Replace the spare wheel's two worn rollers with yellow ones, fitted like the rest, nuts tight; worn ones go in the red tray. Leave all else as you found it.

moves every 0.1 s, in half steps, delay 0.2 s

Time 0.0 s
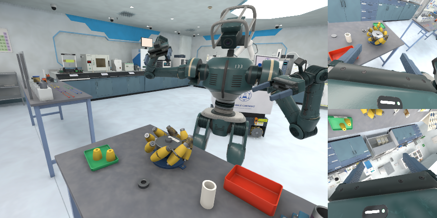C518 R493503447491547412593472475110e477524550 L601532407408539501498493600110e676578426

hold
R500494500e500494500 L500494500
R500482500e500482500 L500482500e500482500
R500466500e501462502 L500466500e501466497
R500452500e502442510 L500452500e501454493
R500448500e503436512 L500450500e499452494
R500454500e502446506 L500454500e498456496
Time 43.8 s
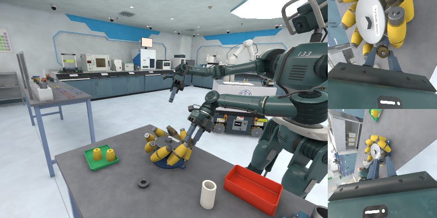C518 R512552450472570434489566575021e594519521 L530585396451581467576558530033e607530359

L510474524
L513466531
L516462532
L519460529502498499500
L521462519504494500500
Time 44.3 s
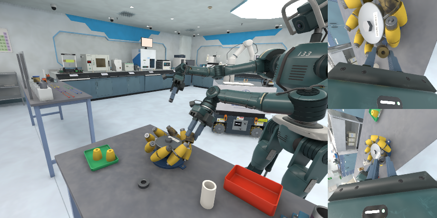C518 R512553450472570434489566575021e594519521 L532579401451581468576558530033e606529360

L527464497512490502500
L532468478519486503500
L537474460523482503500
L541476448526478504500
L543480442528476503500
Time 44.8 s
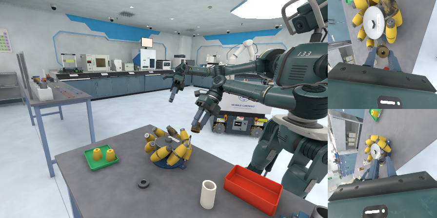C518 R512552450472570434489566575021e594519521 L539569403452583471573556540033e607526356

L542486441527476502500
L542492441526476500500
L544498440526476500500
L544504440526476500500
L544510440528476499500
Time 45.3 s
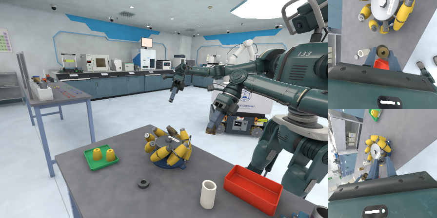C518 R512553450472570434489566575021e594519521 L550564388455588483559544568033e619527338

L543520442528474499500
L540528446527474497500
L537538449524476496500
L534546453524476496500
L528550459523476497500
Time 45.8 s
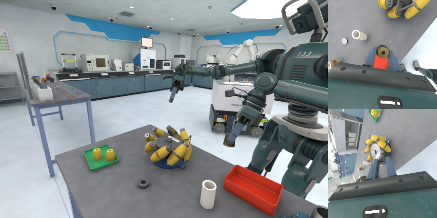C518 R513552450472570434489566575021e594519521 L562568372459591496541522589033e639527322

L524552466520478496500
L518550475515484495500
L511542484510490498500
L506528493506494498500
L503516497
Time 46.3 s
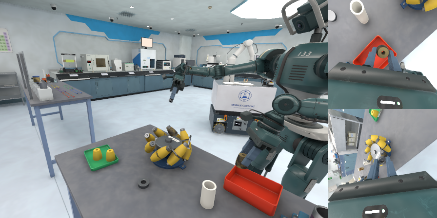C518 R512552450472570434489566575021e594519521 L569582361463593506522503598033e652525316

L500508500500500500500
hold
hold
hold
L500506500
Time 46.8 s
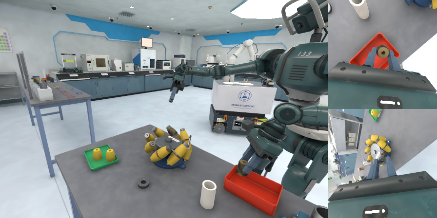C518 R512552450472570434489566575021e594519521 L570586361463593507520500598033e653526316

L499516498
L499530498499500503500
L497542499
L499548498
L500546500
L500536500498500501500
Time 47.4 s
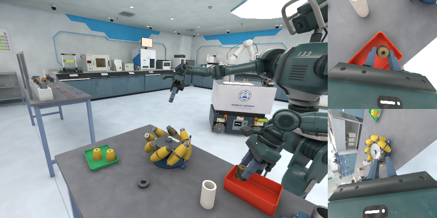C518 R512552450472570434489566575021e594519521 L570592360462592507520501598033e653528317

L500526500
L500516500
L500508500
hold
L502508499
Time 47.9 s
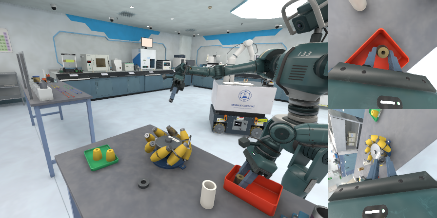C518 R513552450471570434489566575021e594519521 L570601360462592507520501598033e653532319

hold
hold
L502508499500500500512
hold
hold
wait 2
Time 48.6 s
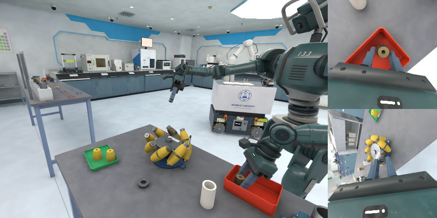C518 R512553450472570434489566575021e594519521 L570602360462592507520501598045e653532319

hold
hold
L500492500
L500480500
L500462500
L500444500
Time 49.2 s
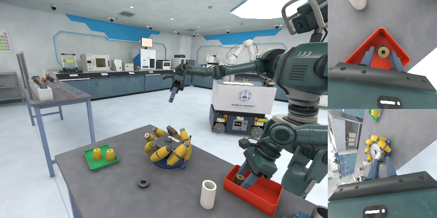C518 R512552450472570434489566575021e594519521 L570602360462592507520501598045e653532319

L500426500
L500412500
L501404502
L500404500
L500414500
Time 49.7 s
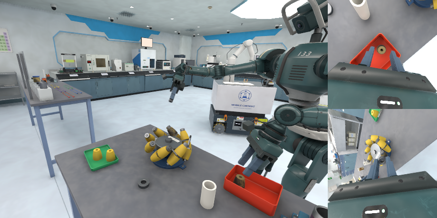C518 R512552450472570434489566575021e594519521 L570584360462592507520501598045e654525316

L500430500
L500450500
L498470501
L498488501
hold
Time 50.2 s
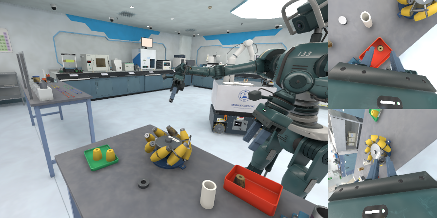C518 R512552450472570434489566575021e594519521 L570563360462592506520501598045e653520315

L500500500
hold
B501500499
B506499495
B516498488
B529496479
L496504502 B540493471
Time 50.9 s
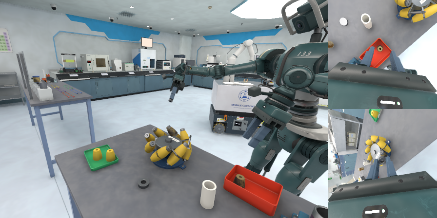C518 R512552451471570435490566575021e594519522 L569561361462592507520501598045e651519315

B550491464
B557490459
B560489456
B563488454
B562489454
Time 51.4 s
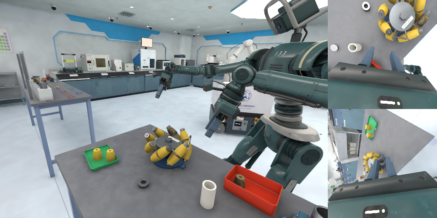C518 R491552474464570438498566575021e580519535 L537562378463592511531501595045e613519323

B560489455
B554490460
B547492466
B537494472
B527495480
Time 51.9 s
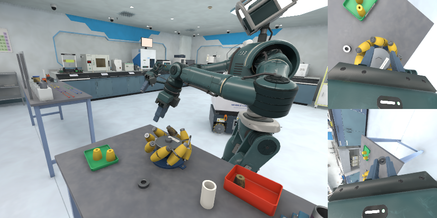C518 R465553512454570445511566575021e564519557 L494562410465592517547501588045e560519342

B516497488
hold
hold
hold
hold
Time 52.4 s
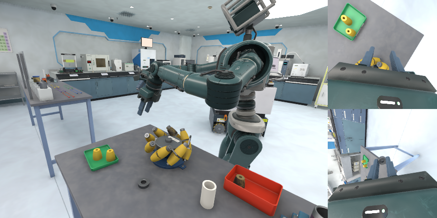C518 R456553529450570448516566574021e559519566 L479562425467592519553501585045e541519352

hold
hold
hold
hold
hold
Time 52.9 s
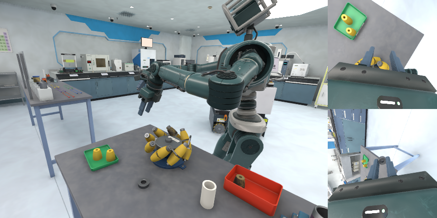C518 R457553528450570449516566574021e559519566 L480562424466592519553501585045e541519352

L491504495500496500509
L480510489500492500500
L463520479499486498500
L445528467499478498500
L428534459501470497500
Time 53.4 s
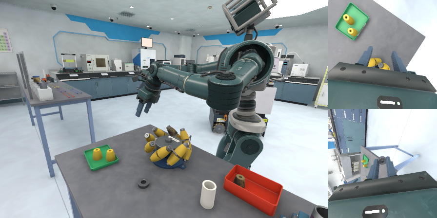C518 R457552528450570449516566574021e559519566 L476563422466592518549501587054e541520353

L419538454501468497500
L417540453499466498500
L414540452500466500500
L414538452501466502500
L416538451499466503500
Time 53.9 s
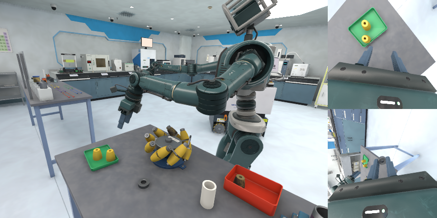C518 R457552528450570449516566574021e559519566 L456574411465593508522500597054e535525359

L423540457499468503500
L434540463501472502500
L454534474499480503500
L471530484499488503500
L483520492
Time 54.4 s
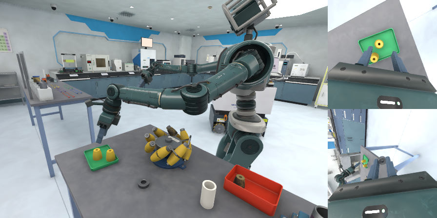C518 R457553528450570449516566574021e559519566 L435585399464593498494500600054e526530372

L494512496
hold
hold
L500500500
hold
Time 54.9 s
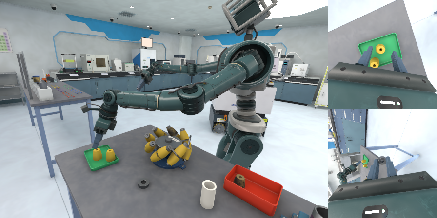C518 R457552528450570449516566574021e559519566 L433589398463593496490500600054e524531377

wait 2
L500504500
L499510498
L499518498
L498526496
L498532496
L499536498
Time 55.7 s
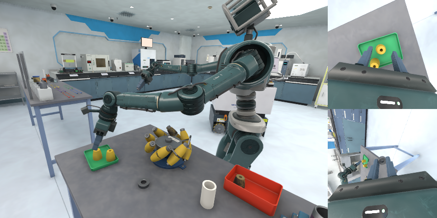C518 R457552528450570449516566574021e559519566 L432591398463593496490500600054e524532377

L500532500
L500526500
L499518498
L500510500
L500504500
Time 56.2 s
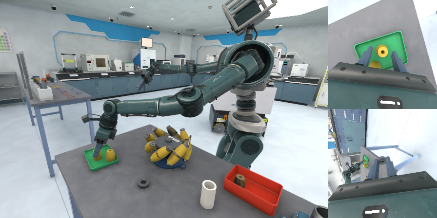C518 R457552528450570449516566574021e559519566 L432600397463593496490500600054e524535380

L500502500
hold
L500500500500500500471
hold
hold
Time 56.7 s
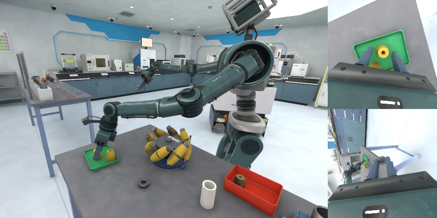C518 R457552528450570449516566574021e559519566 L432601397463593496490500600054e524535380

hold
hold
hold
hold
L500500500500500500490
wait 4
L500492500
L500484500
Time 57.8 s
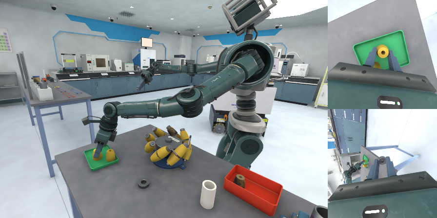C518 R457552528450570449516566574021e559519566 L432601397463593496490500600032e524535380

L500466500
L501450502
L500430500
L500414500
L500406500
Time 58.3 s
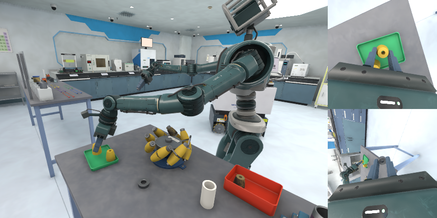C518 R457553528450570449516566574021e559519566 L432592397463593496490500600032e524533378

L501402502
L502410499
L502426499
L500448500
L498468501
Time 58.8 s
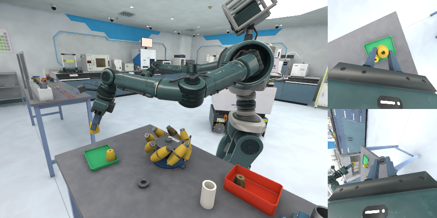C518 R457552528450570449516566574021e559519566 L432567397463593496490500600032e523524373

L498486501
hold
hold
hold
B497500502
B489502508
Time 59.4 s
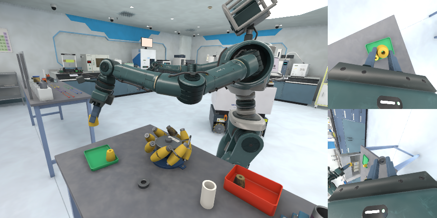C518 R457552528450570449516566574021e559519566 L432561397463593496490500600032e522521373

B477503517
L505498496 B465504525
B455505532
B446506538
B441506542
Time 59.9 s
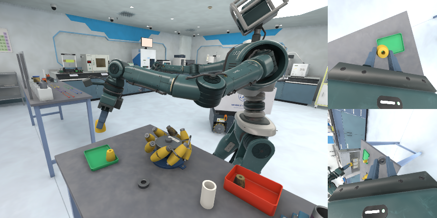C518 R464553514454570446512566574021e562519559 L447562382463593494485500599032e535521365

B437506545
B436506546
B438506545
B442506542
B448506538
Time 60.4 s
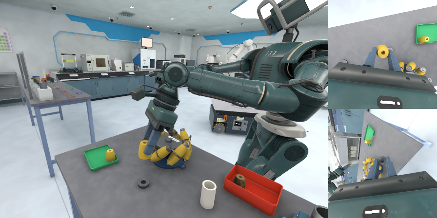C518 R489552476463570439499566576021e578519538 L495562343465593488469500595032e582521342

B457505531
B467504524
B479502516
B491501507
hold
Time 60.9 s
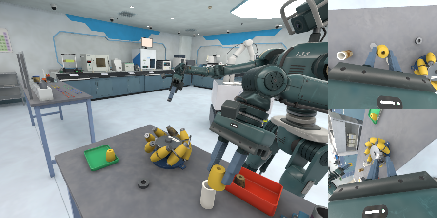C518 R512552451471570435490565575021e593519522 L533561320466593484457500590032e624522328

hold
hold
hold
hold
hold
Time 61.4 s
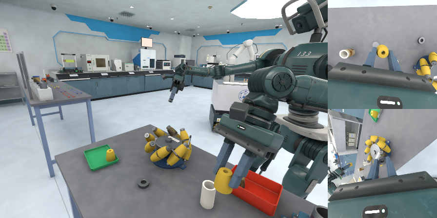C518 R512553450471570435490566575021e595519521 L534562319467593484457500590032e627521328

L499500507497504499500
L501502517496508500500
L501502532493514499500
L501504543490520498500
L500504556488526497500
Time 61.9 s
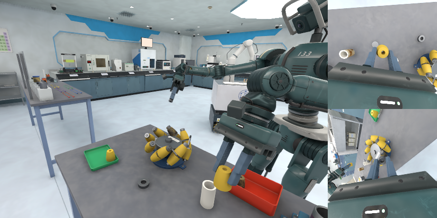C518 R512552450471570435490566575021e595519521 L535562322466592483460502592032e627522328

L501506567486530497500
L500506572483534496500
L501506569483534496500
L501506569483532496500
L500504570483530496500
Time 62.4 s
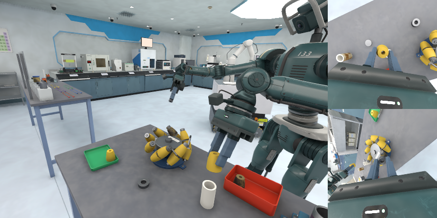C518 R513552450471570435490566575021e595519521 L535563338463591480487516598032e627523329

L499502572482532495500
L501500569482532495500
L502500571482532495500
L501500569482530495500
L500500570482530495500
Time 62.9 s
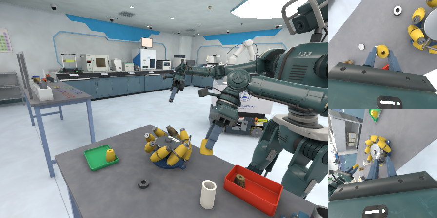C518 R512553450471570435490566575021e595519521 L535564358460589477517532593032e623525333

L500498570482530495500
L500500570482530495500
L500502572482530495500
L502502571480530493500
L501502567480530493500
